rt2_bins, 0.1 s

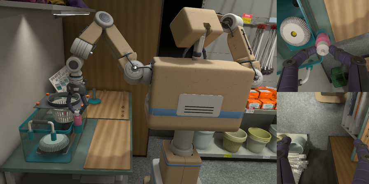R 390 -119 473, 0 0 -100, 0 100 0, 126, tips 0 -74 146, 0 74 147. L 4 544 255, 0 0 -100, -31 -95 0, 21, tips 0 19 146, 0 -19 146. Base. Camera -864 329 711, 93 -8 -37, -5 -100 7

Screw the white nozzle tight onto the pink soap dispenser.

0 128 128 128 128 128 128 0 128 128 128 128 128 128 128 128 127 128 128 128 244 128 125 126 128 132 125 128 128 128
